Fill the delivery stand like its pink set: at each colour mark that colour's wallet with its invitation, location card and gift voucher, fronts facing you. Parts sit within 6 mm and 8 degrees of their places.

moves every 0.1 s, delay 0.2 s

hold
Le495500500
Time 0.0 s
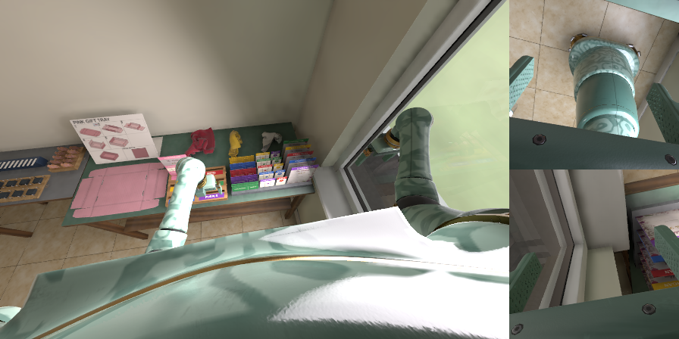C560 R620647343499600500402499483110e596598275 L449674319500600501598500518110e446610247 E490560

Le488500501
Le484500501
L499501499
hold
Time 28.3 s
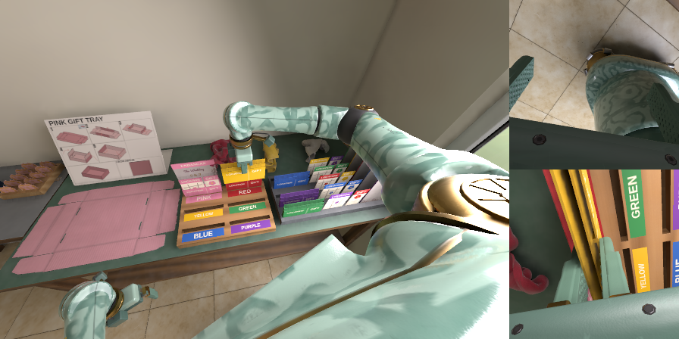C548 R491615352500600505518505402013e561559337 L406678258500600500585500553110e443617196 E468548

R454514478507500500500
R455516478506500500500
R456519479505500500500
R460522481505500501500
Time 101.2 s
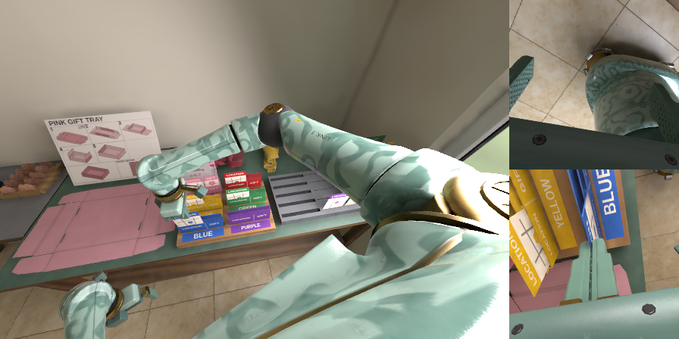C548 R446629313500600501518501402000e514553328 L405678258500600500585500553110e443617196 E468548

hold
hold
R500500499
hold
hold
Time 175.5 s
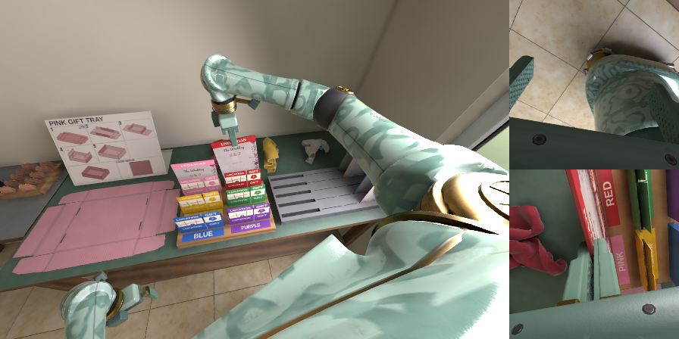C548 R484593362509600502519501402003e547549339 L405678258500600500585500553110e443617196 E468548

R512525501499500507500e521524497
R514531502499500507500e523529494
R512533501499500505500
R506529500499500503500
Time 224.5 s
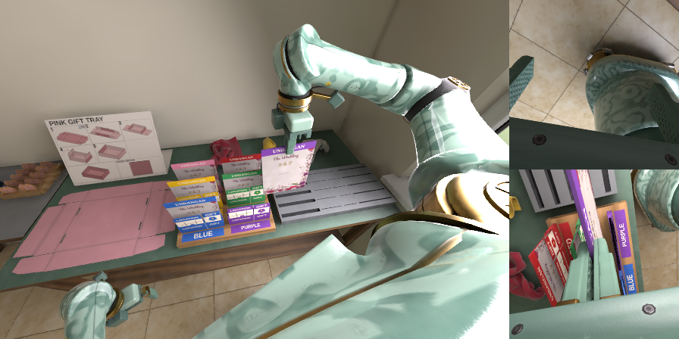C548 R521577334507600502519501402003e588541332 L405678258500600500585500553110e443617196 E468548

R454496482500500499500
R461498486
R473502491
R485504496
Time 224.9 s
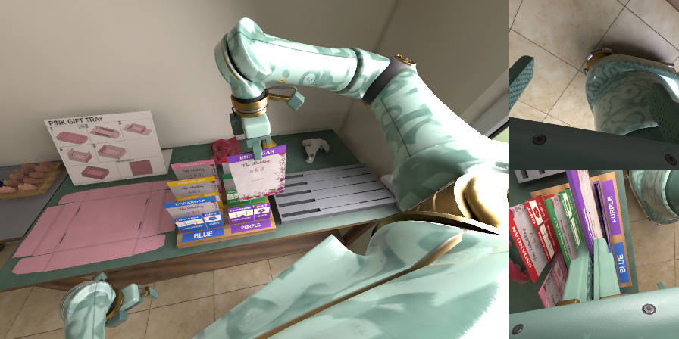C548 R501574326510599503519501402003e565534339 L406677258500600500585500553110e443617196 E468548

R494504499
hold
R500500499
hold
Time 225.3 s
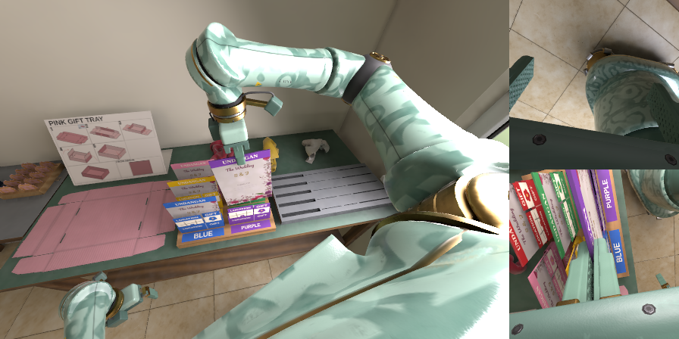C548 R492575323509600502519501402003e557534340 L406677258500600500585500553110e443617196 E468548

hold
hold
hold
R501500500
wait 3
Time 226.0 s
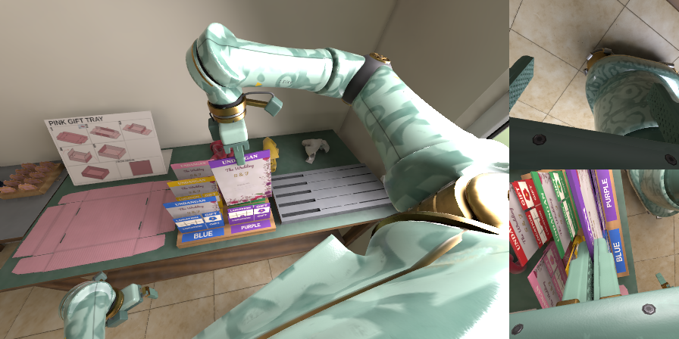C548 R493575323509600502519501402003e557534340 L406677258500600500585500553110e443617196 E468548

R500506500501500500500
R500512499
R500516499
R500517499
R500518498e500517500
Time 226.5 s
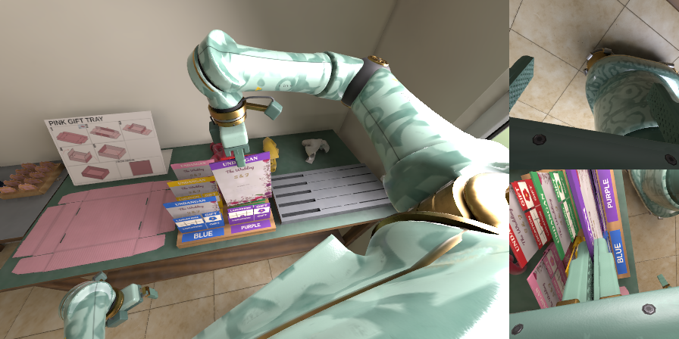C548 R492578323509600503519501402003e557536340 L406677258500600500585500553110e443617196 E468548

R501518496e499517499
R501515497
R500511499
R500509502
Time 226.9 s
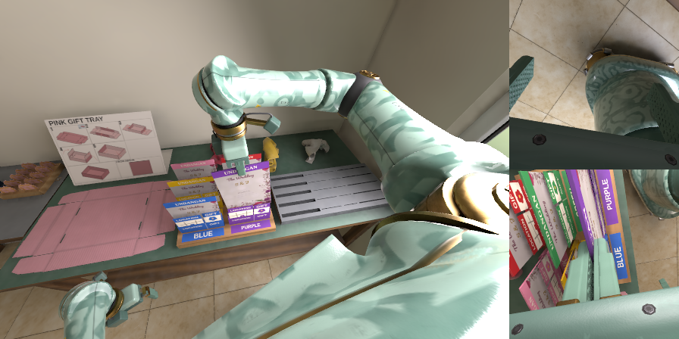C548 R492586322509600503519501402003e557543340 L406678258500600500585500553110e443617196 E468548

R499509503
R499509502
R499508500
R497507499
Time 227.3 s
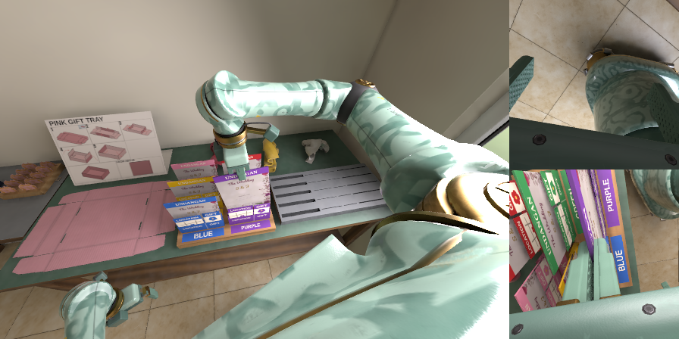C548 R492590323509600503519501402003e557546340 L405678258500600500585500553110e443617196 E468548

R495508498
R496509498
R500511499500500501500
R506517501499500504500
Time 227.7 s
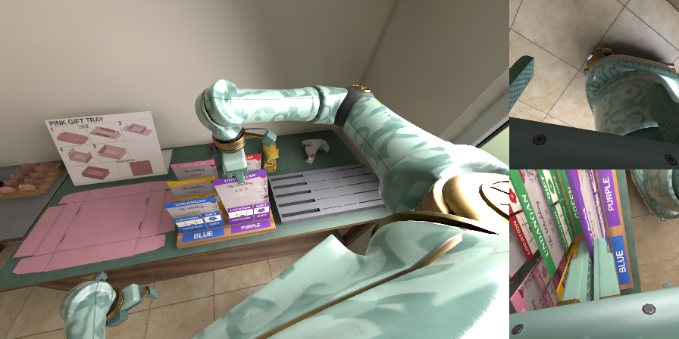C548 R491594323509600503519501402003e556549339 L405678258500600500585500553110e443617196 E468548

R512525502499500507500e526530492
R514531501499500507500e528535489
R512533501499500505500
R506529501499500503500
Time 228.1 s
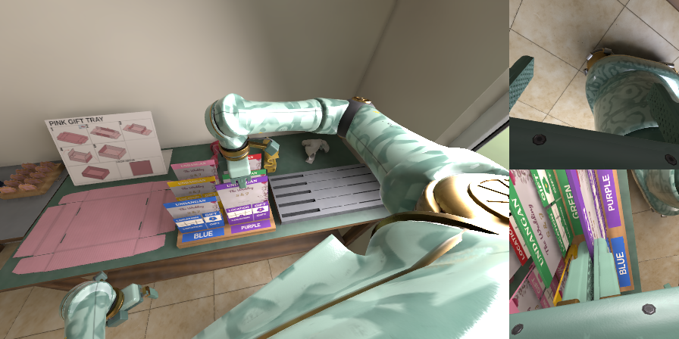C548 R493601323504600502519501402003e561557338 L406678258500600500585500553110e443617196 E468548

R502521500
R501511499
hold
R500500500
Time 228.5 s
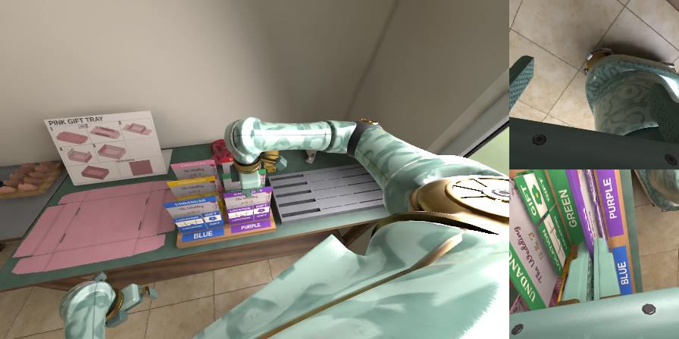C548 R496612324499600501519501402003e568567333 L406677258500600500585500553110e443617196 E468548

hold
hold
hold
R500500500500500500517
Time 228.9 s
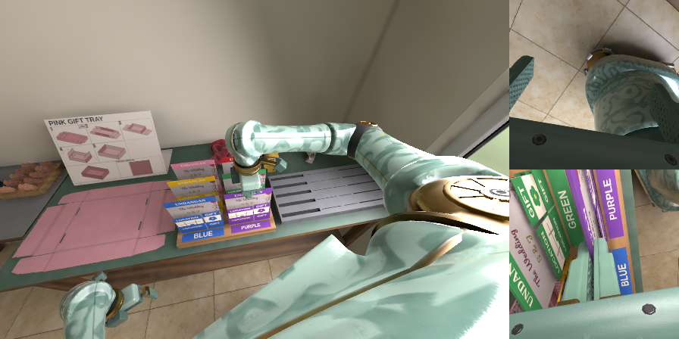C548 R496613324499600501519501402003e568567333 L406677258500600500585500553110e443617196 E468548

hold
hold
hold
R500494499
R500481499
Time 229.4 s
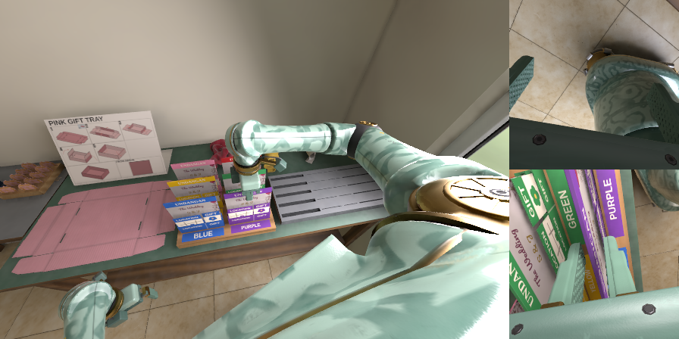C548 R496613324499600501519501402020e568567333 L406677258500600500585500553110e443617196 E468548

R504469500
R510462502
R523464505500500500540
R538474509
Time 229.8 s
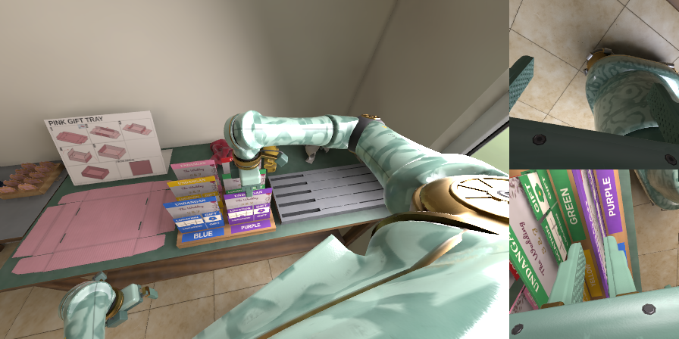C548 R497606324499600501519501402020e568562335 L406677258500600500585500553110e443617196 E468548

R548484512e549487485
R552488513e554490478
R550490512
R545492510
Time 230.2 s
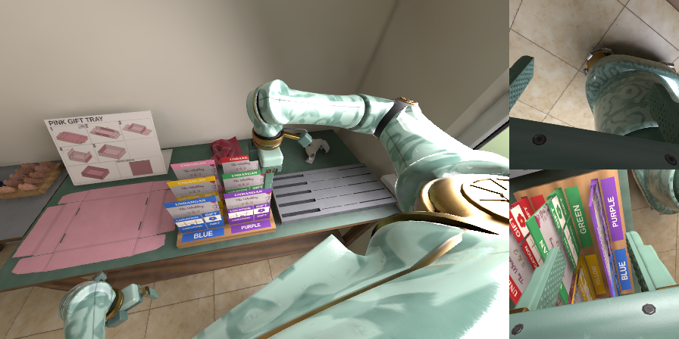C548 R510594327498600501519501402060e583553333 L406677258500600500585500553110e443617196 E468548

R535494508
R525496507
R514498504
hold
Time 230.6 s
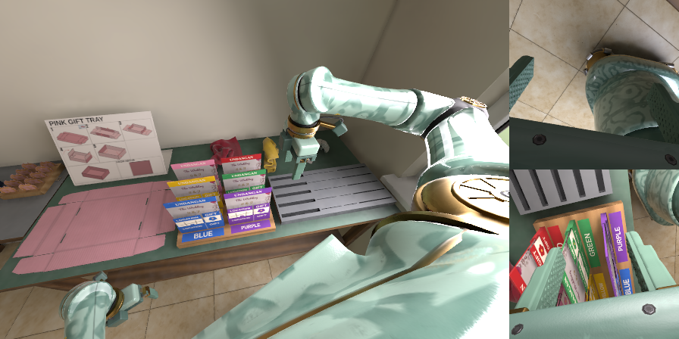C548 R529591332498600501519501402060e601547323 L405678258500600500585500553110e442617196 E468548

hold
hold
hold
hold
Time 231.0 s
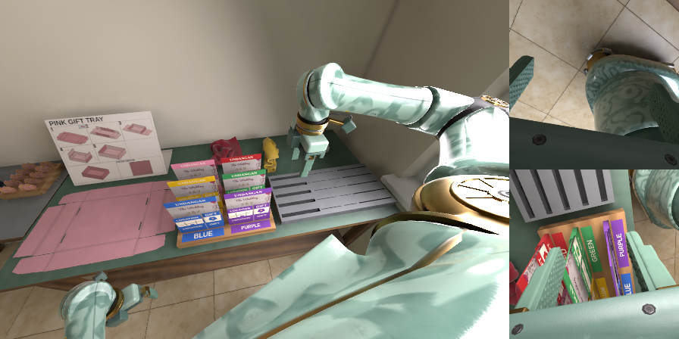C548 R532590333499600501519501402060e604546320 L405678258500600500585500553110e443617196 E468548

hold
hold
hold
hold
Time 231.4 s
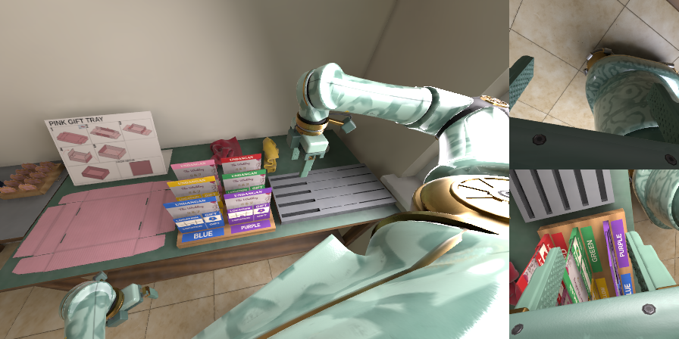C548 R532590333499600501519501402060e604546321 L405678258500600500585500553110e443617196 E468548

hold
hold
hold
hold
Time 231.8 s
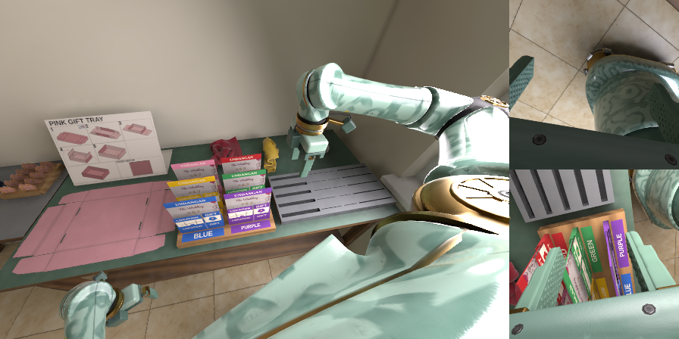C548 R532590333499600501519501402060e604546321 L405678258500600500585500553110e443617196 E468548

done
